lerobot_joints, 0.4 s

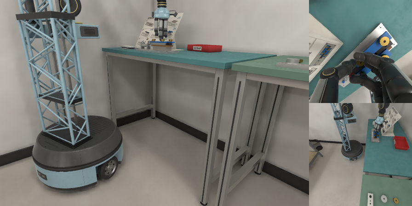R joints 34 26 -21 116 15 40 92, 411 -450 948, 0 0 -100, -92 -38 0, 20, tips 0 -23 176, 30 -9 161, 0 21 179, -30 -17 149. Torso joints 480. Base. Camera -734 -1065 951, 81 47 -35, 50 -86 1
{"j1.pos": 34.4, "j2.pos": 26.0, "j3.pos": -21.4, "j4.pos": 116.4, "j5.pos": 14.5, "j6.pos": 40.1, "j7.pos": 92.5, "grip.pos": 13, "thumb_x.pos": 0.0, "thumb_y.pos": -23.3, "thumb_z.pos": 176.3, "index_x.pos": 30.3, "index_y.pos": -9.1, "index_z.pos": 161.4, "middle_x.pos": 0.0, "middle_y.pos": 20.5, "middle_z.pos": 178.6, "ring_x.pos": -30.3, "ring_y.pos": -17.4, "ring_z.pos": 149.4, "t1.pos": 480.0, "forward.pos": 0.0, "left.pos": 0.0, "turn_left.pos": 0.0}

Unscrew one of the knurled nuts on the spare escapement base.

{"j1.pos": 34.4, "j2.pos": 26.0, "j3.pos": -21.4, "j4.pos": 116.4, "j5.pos": 14.5, "j6.pos": 40.1, "j7.pos": 92.5, "grip.pos": 1, "thumb_x.pos": 0.0, "thumb_y.pos": -12.6, "thumb_z.pos": 172.4, "index_x.pos": 30.3, "index_y.pos": -9.0, "index_z.pos": 161.3, "middle_x.pos": 0.0, "middle_y.pos": 0.3, "middle_z.pos": 171.7, "ring_x.pos": -30.3, "ring_y.pos": -17.3, "ring_z.pos": 149.4, "t1.pos": 480.0, "forward.pos": 0.0, "left.pos": 0.0, "turn_left.pos": 0.0}
